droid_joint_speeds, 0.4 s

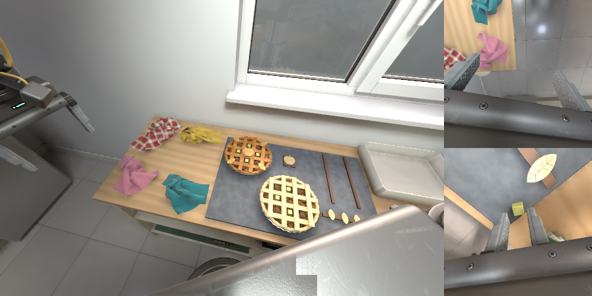R joints 82 114 -135 104 -38 -8 -137, 77 -649 52, 0 0 -100, 53 -85 0, 28. L joints 142 32 -118 119 -71 38 -143, 437 239 469, 1 0 -100, -70 71 0, 110. Torso joints 820. Base. Head -16 50. Camera 124 -21 732, 62 -18 -77, -28 -96 0

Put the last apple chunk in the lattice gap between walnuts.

[0.20, -0.09, -0.31, -0.12, 0.13, 0.00, -0.01, 0.78, -0.02, 0.01, 0.00, 0.02, 0.01, -0.03, 0.02, 0.00, 0.010, 0.000, 0.000, 0.000, 0.00, 0.00]
